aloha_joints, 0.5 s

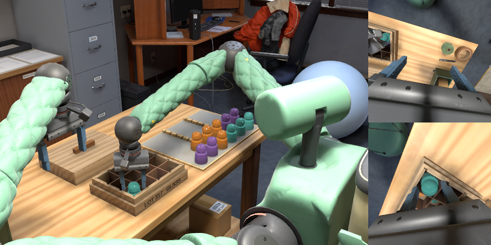R joints 115 28 -110 117 -73 74 -50, 628 14 78, 0 -1 -100, 73 68 -1, 56. L joints 127 57 -98 116 118 -103 60, 610 278 326, 0 0 -100, 0 100 0, 110. Torso joints 492. Base. Camera -214 875 883, 53 -73 -43, -81 -58 -2
[2.222, 1.000, -1.704, 2.017, 2.064, -1.791, 1.049, 1.00, 2.011, 0.480, -1.917, 2.038, -1.279, 1.291, -0.875, 0.51, 0.492, 0.000, 0.000, 0.000]

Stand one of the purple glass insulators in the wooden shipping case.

[2.223, 1.000, -1.704, 2.018, 2.064, -1.791, 1.049, 1.00, 2.034, 0.501, -1.894, 2.041, -1.248, 1.322, -0.891, 0.51, 0.492, 0.000, 0.000, 0.000]
